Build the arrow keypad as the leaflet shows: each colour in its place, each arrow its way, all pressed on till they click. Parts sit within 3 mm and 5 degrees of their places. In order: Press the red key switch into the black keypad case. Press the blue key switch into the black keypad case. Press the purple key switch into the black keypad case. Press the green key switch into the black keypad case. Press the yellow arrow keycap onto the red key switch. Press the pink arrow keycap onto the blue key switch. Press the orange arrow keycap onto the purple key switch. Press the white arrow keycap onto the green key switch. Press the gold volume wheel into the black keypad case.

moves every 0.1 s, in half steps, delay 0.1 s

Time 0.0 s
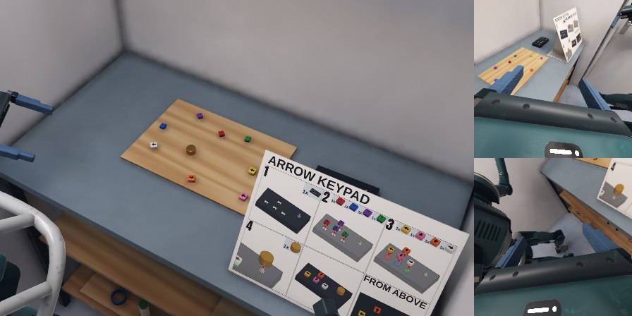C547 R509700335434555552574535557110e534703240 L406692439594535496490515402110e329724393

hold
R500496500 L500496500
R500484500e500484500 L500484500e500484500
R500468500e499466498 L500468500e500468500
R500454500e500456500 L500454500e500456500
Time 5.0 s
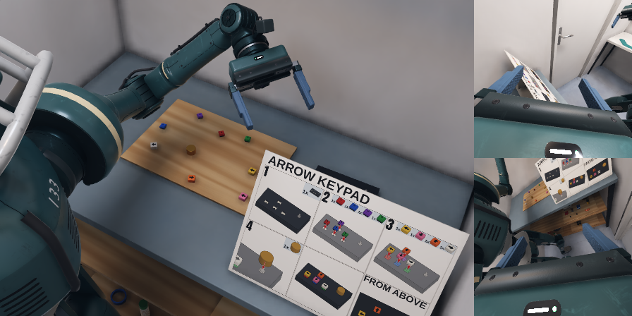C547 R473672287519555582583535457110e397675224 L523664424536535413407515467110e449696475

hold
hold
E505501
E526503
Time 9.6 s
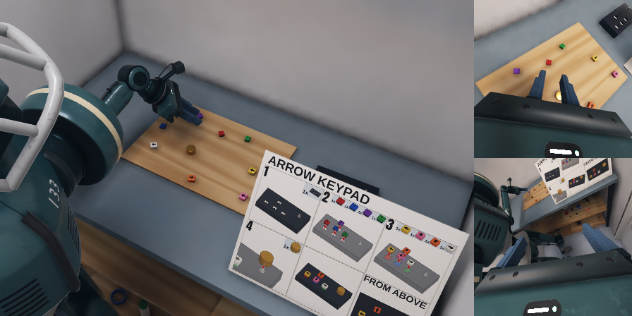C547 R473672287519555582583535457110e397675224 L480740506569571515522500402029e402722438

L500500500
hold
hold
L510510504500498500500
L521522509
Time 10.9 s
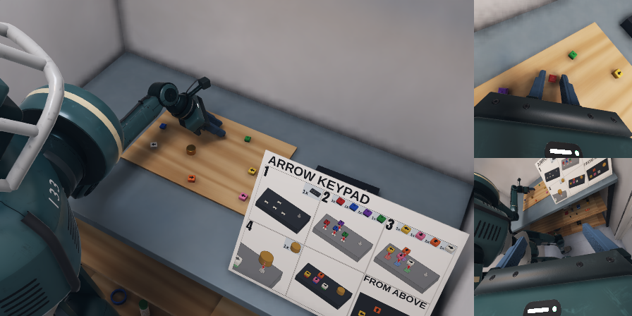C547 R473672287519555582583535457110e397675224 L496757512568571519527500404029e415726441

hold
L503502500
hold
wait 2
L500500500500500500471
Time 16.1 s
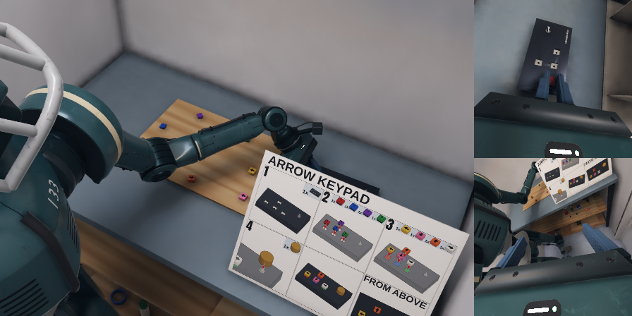C547 R473672286519554582583535457110e397675224 L561755463564570468455500411014e458720449

L499530501
L497538500
L497544500
L497546500
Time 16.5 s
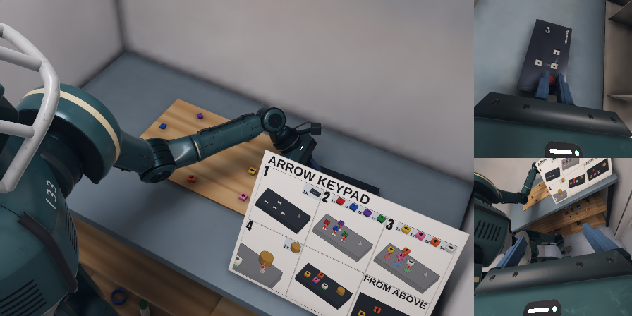C547 R472672286519554582583535457110e397675224 L561756463565568468455501411014e458720448

L497544500
L497536500503500508500
L497524500
L497514500
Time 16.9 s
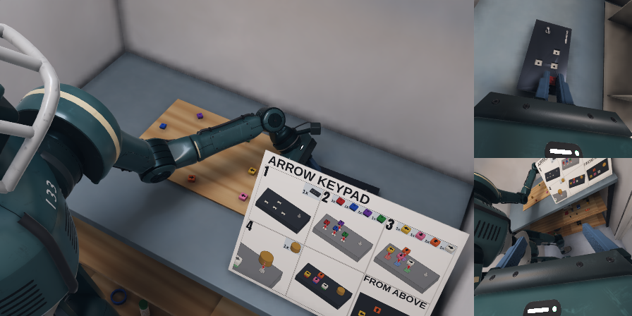C547 R472672286519554582583535457110e397675224 L561756463565569467455500411014e458720448

L499506501
L499504501
hold
hold
L499504501501500501510
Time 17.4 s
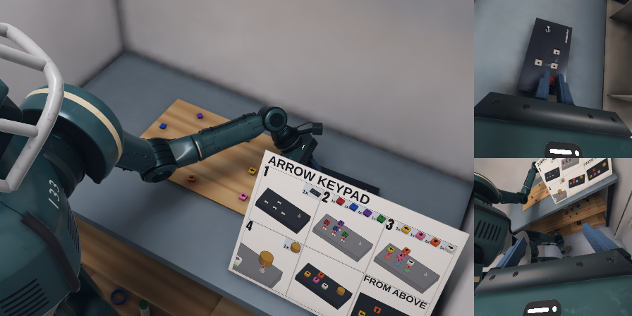C547 R473672287519555582583535457110e397675224 L561756463564570468455500411014e458720449

L499504501501500501509
L499504499
hold
L497496500
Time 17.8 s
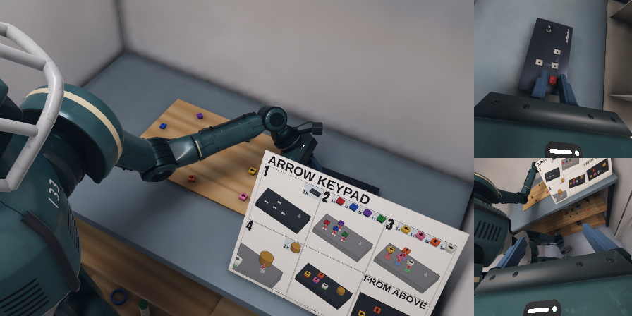C547 R473672287519555582583535457110e397675224 L561756464564570468455500411023e458720449

L494480500e493494513
L482462510e479494519
L457454522
L432464535
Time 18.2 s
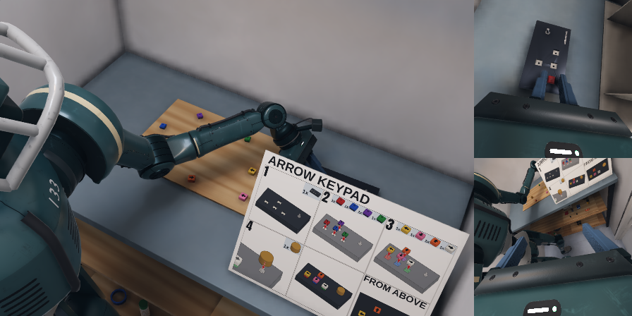C547 R473672287519555582583535457110e397675224 L559752464563571468455500411023e456719451

L416482542500498500500
L408494545
L405498548
L404500550499498501500
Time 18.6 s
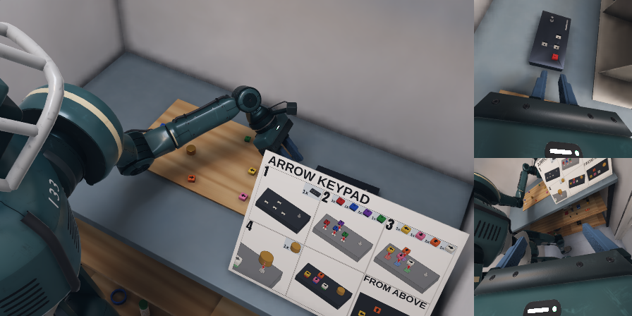C547 R473672287519555582583535457110e397675224 L542747473564571469456501410023e443721454

L405500548
L405500548500498500500
L405500548
L404500547500498500500
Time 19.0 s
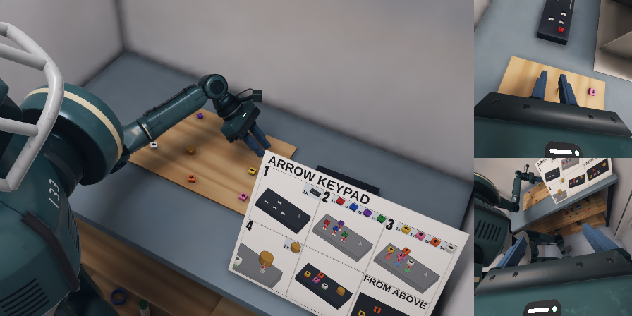C547 R473672287519555582583535457110e397675224 L522746483564571470457500410023e429721454

L405498548
L405500548499498501500
L404500550
L405500548500498500500
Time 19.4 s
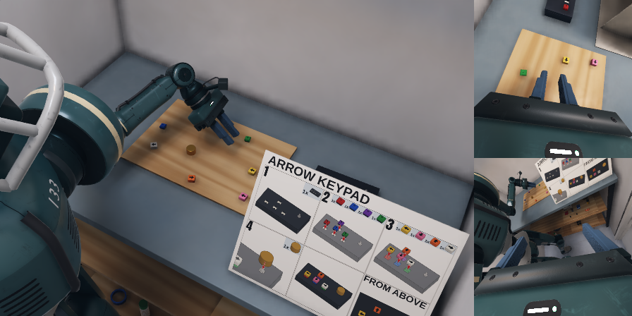C547 R473672287519555582583535457110e397675224 L501746494564571471459500409023e417719454

L407500547500496500500
L405500548
L404498547500498500500
L405498548500498500500
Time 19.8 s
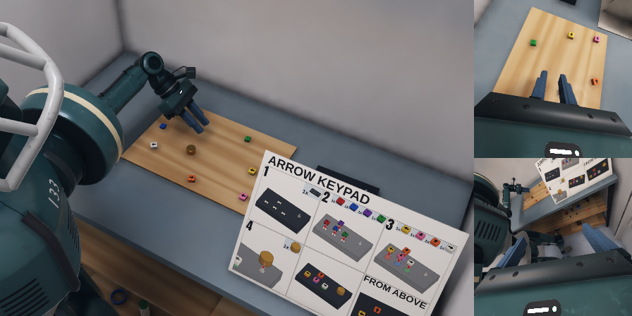C547 R473672287519555582583535457110e397675224 L481746504565571472461500408023e408715455

L405500548
L407500547500498500500
L407500547
L415498544500498500500
